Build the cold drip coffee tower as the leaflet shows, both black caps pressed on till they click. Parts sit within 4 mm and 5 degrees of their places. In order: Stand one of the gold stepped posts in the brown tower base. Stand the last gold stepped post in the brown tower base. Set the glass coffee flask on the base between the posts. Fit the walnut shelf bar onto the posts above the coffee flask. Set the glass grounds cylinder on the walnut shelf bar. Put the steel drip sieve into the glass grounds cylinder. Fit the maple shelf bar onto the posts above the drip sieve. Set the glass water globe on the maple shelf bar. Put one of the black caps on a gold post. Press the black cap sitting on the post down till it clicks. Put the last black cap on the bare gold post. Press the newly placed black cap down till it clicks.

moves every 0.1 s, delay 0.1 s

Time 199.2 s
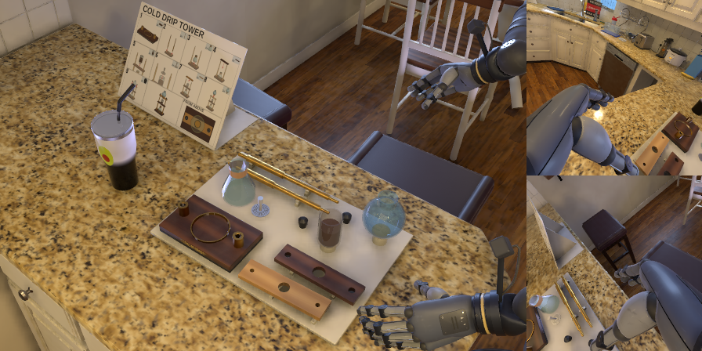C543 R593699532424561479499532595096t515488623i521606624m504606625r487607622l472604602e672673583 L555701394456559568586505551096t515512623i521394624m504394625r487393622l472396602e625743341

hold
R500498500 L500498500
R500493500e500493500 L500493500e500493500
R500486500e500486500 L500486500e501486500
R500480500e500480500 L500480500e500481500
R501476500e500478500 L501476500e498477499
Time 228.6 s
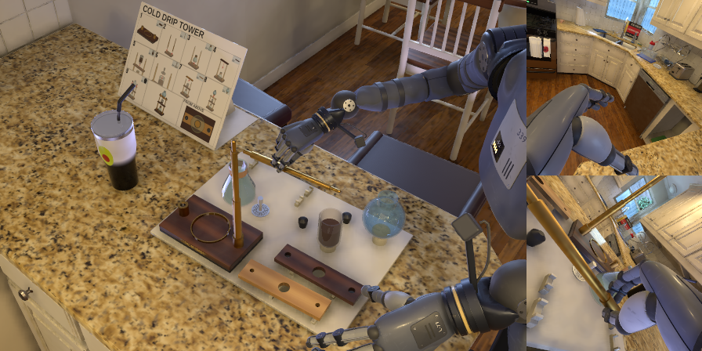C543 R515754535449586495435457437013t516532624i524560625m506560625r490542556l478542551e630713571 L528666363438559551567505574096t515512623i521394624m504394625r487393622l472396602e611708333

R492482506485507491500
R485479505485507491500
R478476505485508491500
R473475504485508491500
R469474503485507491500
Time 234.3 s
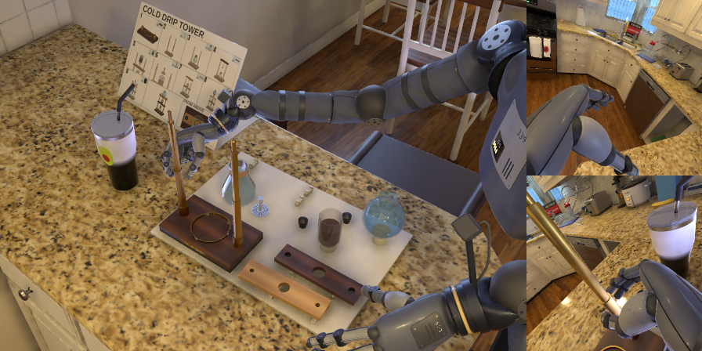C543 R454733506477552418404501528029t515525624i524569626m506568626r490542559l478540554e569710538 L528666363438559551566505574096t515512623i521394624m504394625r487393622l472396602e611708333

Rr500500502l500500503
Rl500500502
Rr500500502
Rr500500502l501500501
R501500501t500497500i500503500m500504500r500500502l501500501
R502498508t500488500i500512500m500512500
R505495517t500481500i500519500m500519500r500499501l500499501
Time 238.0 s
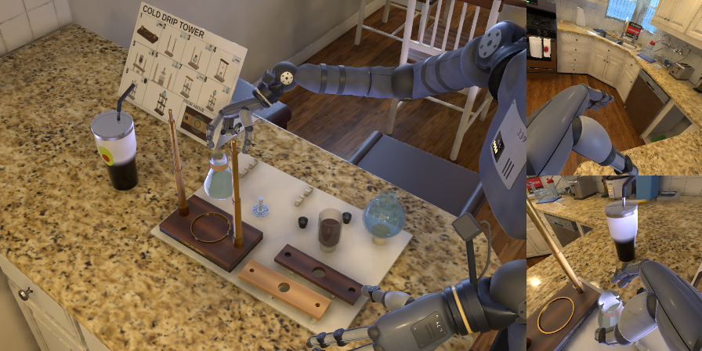C543 R480738535480571432404500528073t515503624i524591626m506591626r490540566l478539560e593711563 L528666363438559551566505575096t515512623i521394624m504394625r487393622l472396602e611708333

R492500505500500501500
hold
hold
R500499500
hold
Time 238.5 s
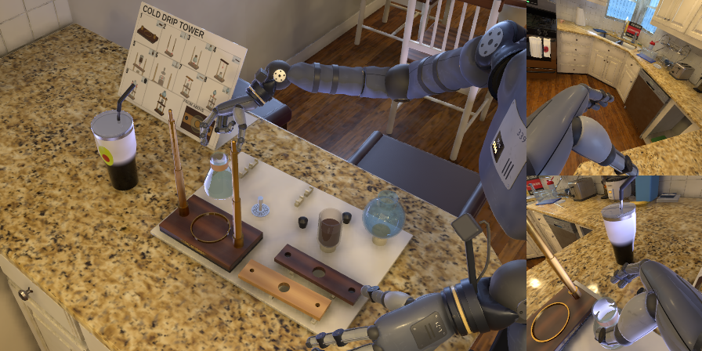C543 R477738537480571432404500528073t515503624i524591626m506591626r490540566l478539560e590711562 L528666363438559551567505574096t515512623i521394624m504394625r487393622l472396602e611708333

R499503499t500506500i500496500m500495500
R498509496500500499500
R498514494t500506500m500495500
R498518492t500505500i500496500m500495500
R498519492t500505500m500495500
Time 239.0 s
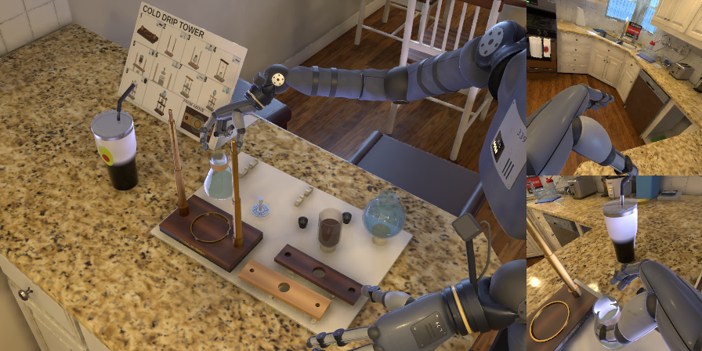C543 R476741535480571432404500528063t515509624i524587626m506586626r490540566l478539560e589711560 L528666363438559551566505575096t515512623i521394624m504394625r487393622l472396602e611708333

R498516494t500504500i500496500m500495500
R499510496t500504500i500496500m500495500
Rt500504500i500495500m500495500
Rt500504500i500495500m500494500
Rt500504500i500495500m500494500
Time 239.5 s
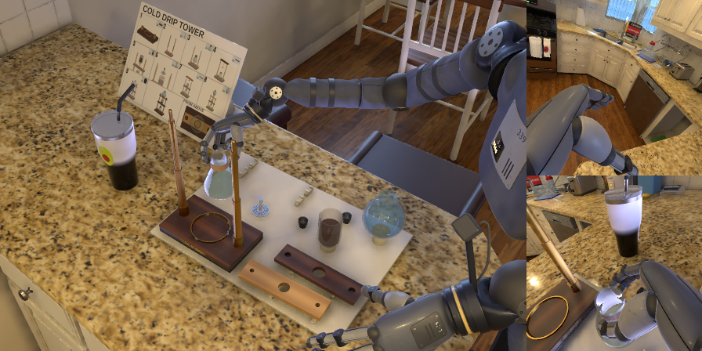C543 R475748532480571432404500528049t515515624i524581626m506578626r490540566l478539560e588714557 L528666363438559551566505574096t515512623i521394624m504394625r487393622l472396602e611708333

Rt500504500i500494500m500494500
Ri500494499m500499499
R500500500t500499500i500494500m500500499
Rt500502500i500498500m500497499
Rt501510499i499496500m500494499r500500499l500501499
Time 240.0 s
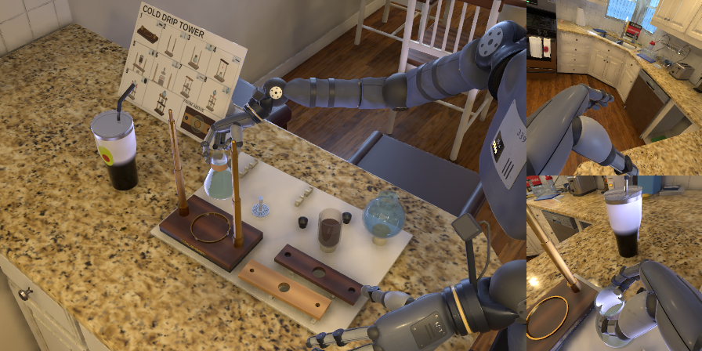C543 R475748533480571432404500528041t515518624i524573625m506574625r490540566l478539560e588714557 L528666363438559551566505574096t515512623i521394624m504394625r487393622l472396602e611708333

Rt501517497i499494498m500491498r500500497l501500497
Rt501513498m500493499l501501497
Rm500493498r500500497
Rr500500497l501501498
R500495500l500500498
R500487499i499495499r500500497l500500498
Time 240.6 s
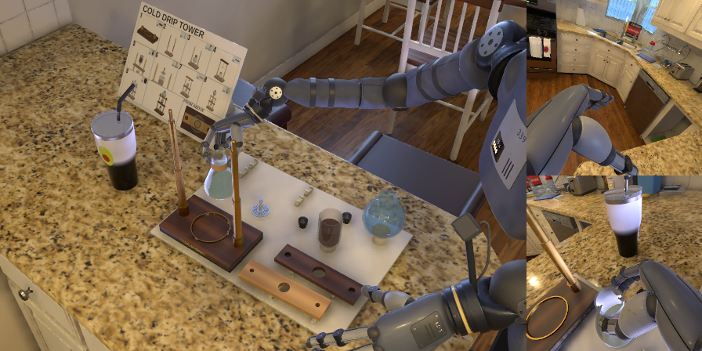C543 R475748533480571432404500528038t515519624i524573625m506572625r490540562l479540556e588714557 L528666363438559551566505574096t515512623i521394624m504394625r487393622l472396602e611708333

R500480496
R500478491r500501497l500501498
R498480482t501514497i500494499m500492498l500501498
R497486473t501516497i500493499r500501498l500501498
R497491464t501517496m500491497r500501498l500501498
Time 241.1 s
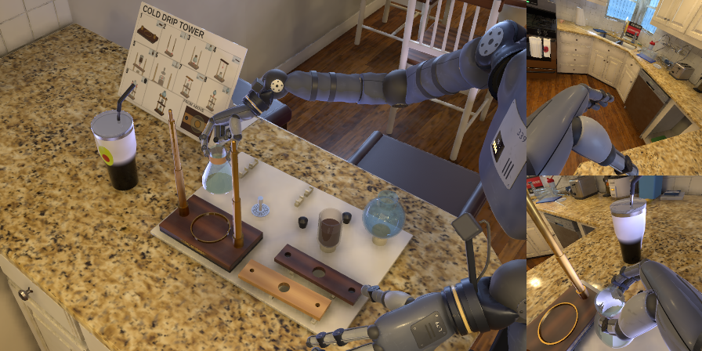C543 R475739528480571432404500528038t515519624i524572625m506572625r490541558l478541553e588712558 L528666363438559551567505574096t515512623i521394624m504394625r487393622l472396602e611708333

R496492457501500500500
R495492453r499501499
R495493453r499502499
R496496458500500499500
R497499465
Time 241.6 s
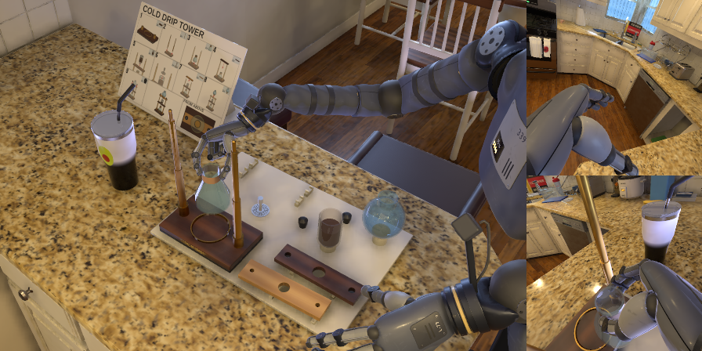C543 R472735506480572433404500528038t515520624i524572625m507572625r490542556l478542551e583715550 L528666363438559551566505575096t515512623i521394624m504394625r487393622l472396602e611708333

R498505474e494503487
R499511484e498503492
R500510493
R501505497
hold
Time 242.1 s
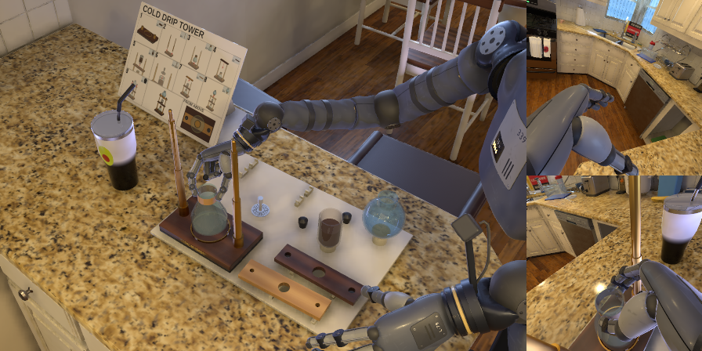C543 R471738493481572433404501528038t515520624i524572625m507572625r490543555l478542551e580717543 L528666363438559551567505574096t515512623i521394624m504394625r487393622l472396602e611708333

R500500500
hold
R500501500501500500500
R500503500502500500500
R500506500502500499500
R501509501
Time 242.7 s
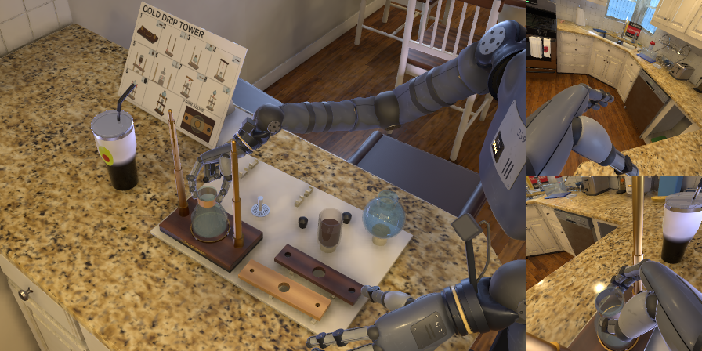C543 R471740493481573434404501528038t515520624i524572625m507572625r490543555l478542551e579717543 L528666363438559551566505574096t515512623i521394624m504394625r487393622l472396602e611708333

R501508501
R500504500
R500502500
hold
hold
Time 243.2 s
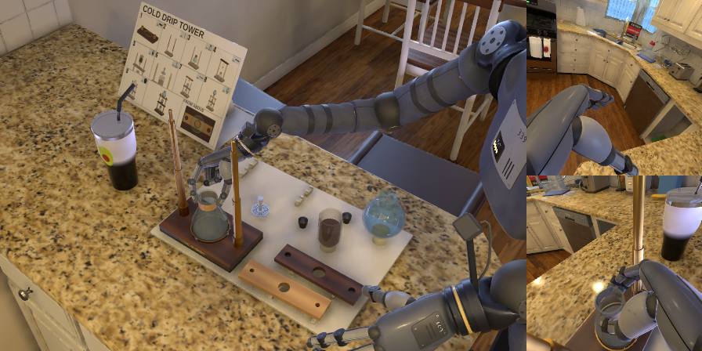C543 R471742493481573435404501528038t515519624i524572625m507572625r490543555l478542551e580718542 L528666363438559551566505574096t515512623i521394624m504394625r487393622l472396602e611708333

R500501500t501509499i499496500m500495499
Rt500501500i500499500m500499500
R500500500t500499500i500501500m500501500
Rt500498500i500503500m500503500
Rt500497500i500504500m500504500
Rt500493500i500507500m500507500r500499502l500499501
Rt500492500i500509500m500509500r500498504l500498504
Rt500495500r501497505l501497504
Ri499503500r500499506l501499505
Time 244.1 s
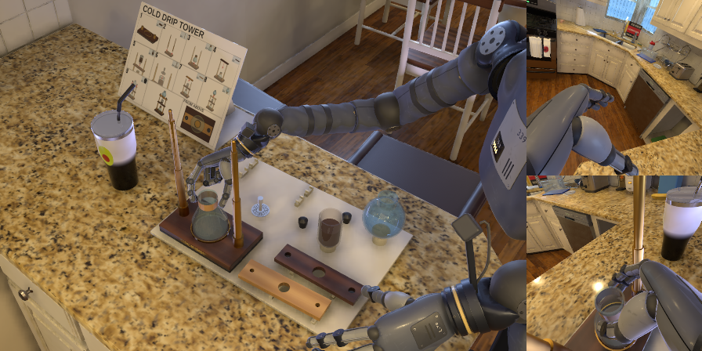C543 R471743493482573435404501528055t515511624i524581626m507581625r490542558l478541552e580718542 L528666363438559551567505574096t515512623i521394624m504394625r487393622l472396602e611708333

Ri499500500m499500500r500500504
R501495504t500498500i500502500m499502500r500500504l501500503
R503488511i500502500r500500502l500500502
R505481518r500500502l500500502
R507478521
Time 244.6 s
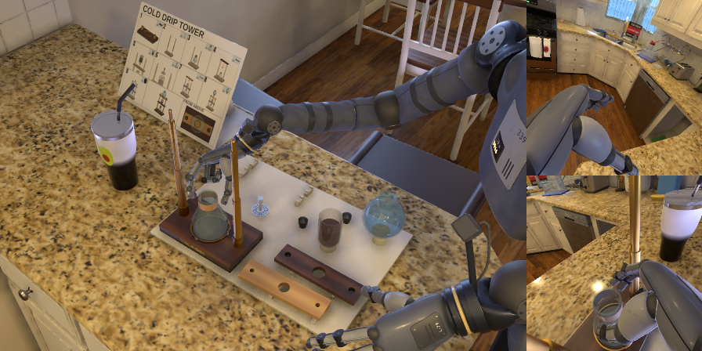C543 R471740495482573435404501528062t515508624i524585626m506586625r490540565l479539558e580717544 L528666363438559551566505574096t515512623i521394624m504394625r487393622l472396602e611708333

R508482521501498501500
R509489518502497501500
R513494515504494501500
R518496514505491502500
R524495510507489502500
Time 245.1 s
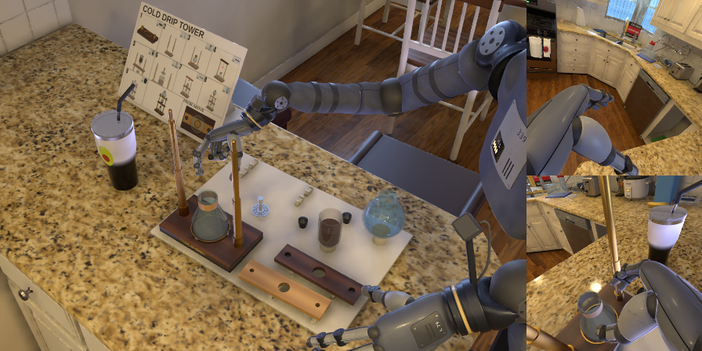C543 R477732505484575436403499524063t515508624i524586625m506586625r490541566l478539559e584714553 L528666363438559551567505574096t515512623i521394624m504394625r487393622l472396602e611708333

R530494503509487503500
R534491492509485503500
R536490482509484503500
R536488473510484503500
R537488467510484503500
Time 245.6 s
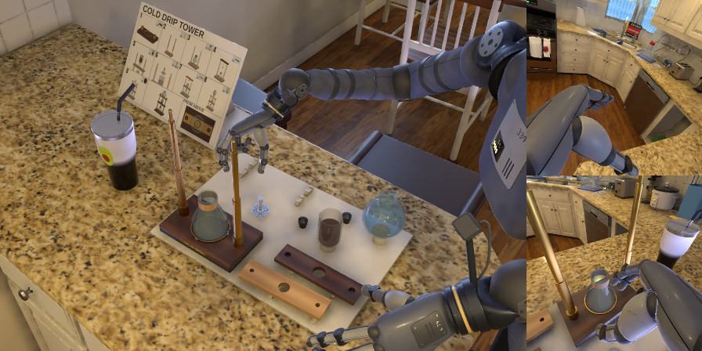C543 R493729504494584447400492498063t515508624i524586625m506586625r490541566l478539559e592710563 L528666363438559551567505574096t515512623i521394624m504394625r487393622l472396602e611708333

R536488463509485503500
R535488461509485503500
R534490459509485503500
R533493459509485503500
R531499462510484503500
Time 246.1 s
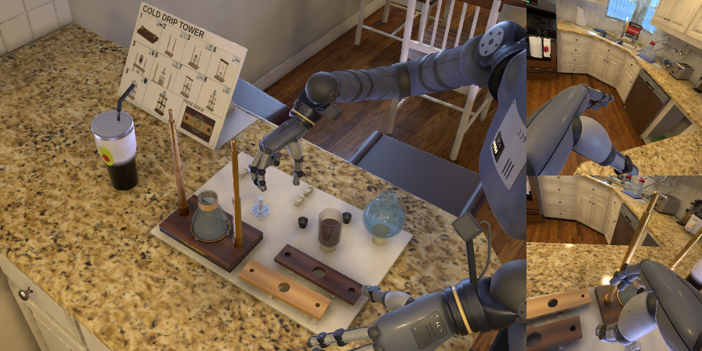C543 R513723485501593462406489468063t515508624i524586625m506586625r490541566l478539559e590710563 L528666363438559551566505575096t515512623i521394624m504394625r487393622l472396602e611708333

R528505466510484504500
R525512469509484504500
R522518473509484503500
R518525479510485503500
R514532483510485503500
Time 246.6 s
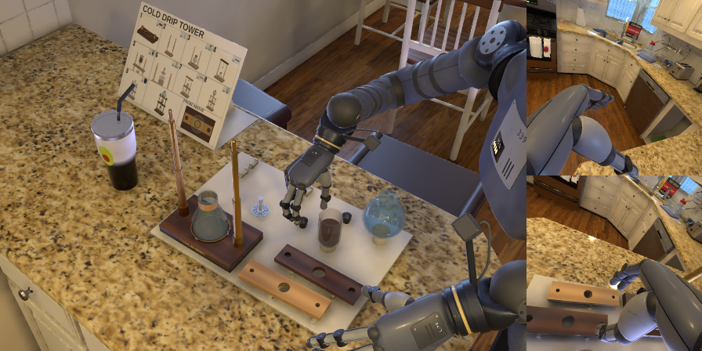C543 R528727467504598481420491440063t515508624i524586625m506586625r490541566l478539559e583712555 L528666363438559551566505575096t515512623i521394624m504394625r487393622l472396602e611708333

R510538487509486503500
R505539492507487503500
R503538497506490502500
R501536499504494502500
R501532500502497501500
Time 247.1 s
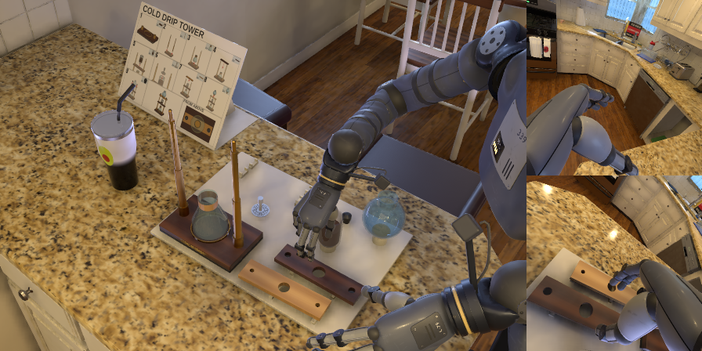C543 R532747461501600498438499422063t515508624i524586625m506586625r490541566l478539559e583715551 L528666363438559551566505575096t515512623i521394624m504394625r487393622l472396602e611708333

R500527501501498501500
R500517500
R500507500
hold
hold
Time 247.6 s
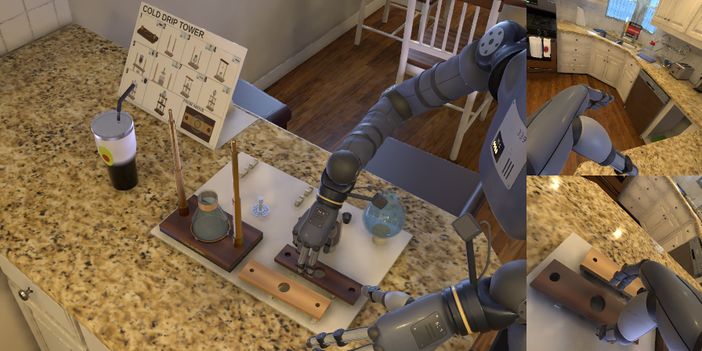C543 R532759461500600500441500419063t515508624i524586625m506586625r490541566l478539559e586718550 L528666363438559551566505574096t515512623i521394624m504394625r487393622l472396602e611708333

hold
hold
R500505500
R500511501500501499500
R500515501
R500516501
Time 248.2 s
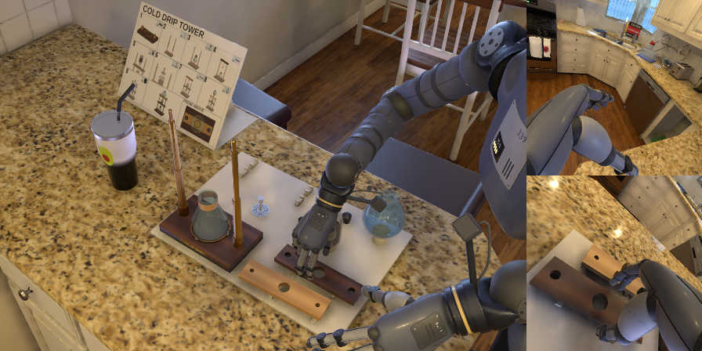C543 R532762462500600500440500420063t515508624i524586625m506586625r490541566l478539559e587718550 L528666363438559551566505574096t515512623i521394624m504394625r487393622l472396602e611708333

R501514500
R501511500
hold
hold
R500500500
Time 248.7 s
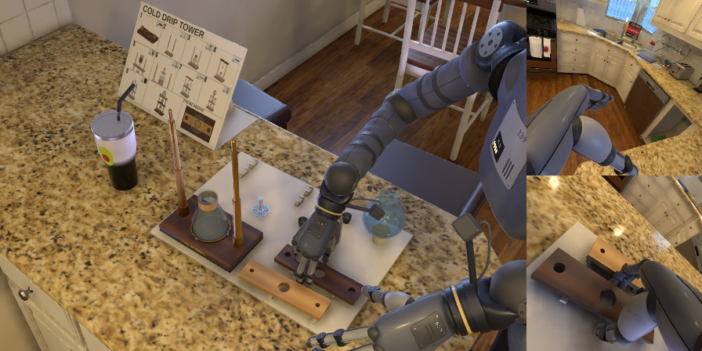C543 R532768462500600500440500420063t515508624i524586625m506586625r490541566l478539559e589720549 L528666363438559551566505574096t515512623i521394624m504394625r487393622l472396602e611708333

hold
Rt500505500i500496500m500496500
Ri500495500m500495500
Rt500505500i500495500m500495500
Rt500504500i500495500m500495500
Rt500504500i500495500m500495500
Rt500499500i500500499m500498500
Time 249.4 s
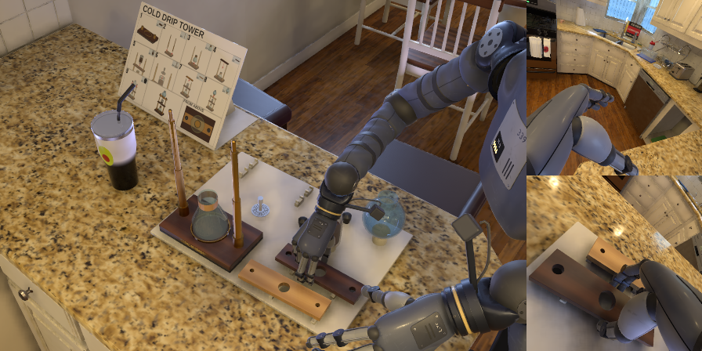C543 R532768462500600500440500420052t515513624i524580626m506580625r490541566l478539559e589720549 L528666363438559551566505574096t515512623i521394624m504394625r487393622l472396602e611708333

Rt500513499i499495500m500495499r500500499l501500499
Rt502527495i499488498m500489497r500500497l501500497
Rt503537490i499482497m500484495
Rm500483495r500500497l501500497
Rt503536489i498480496m500481494r500500497
Rt503536490l500500498
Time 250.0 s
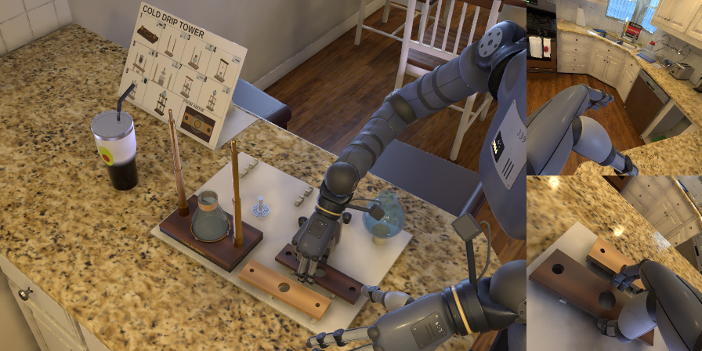C543 R532768462500600500440500420048t515516624i524579625m506579625r490541562l479539556e589720549 L528666363438559551567505574096t515512623i521394624m504394625r487393622l472396602e611708333

Rr500500497l500500498
R500498500
R500490500r500501497l500501498
R500479500
R500467500
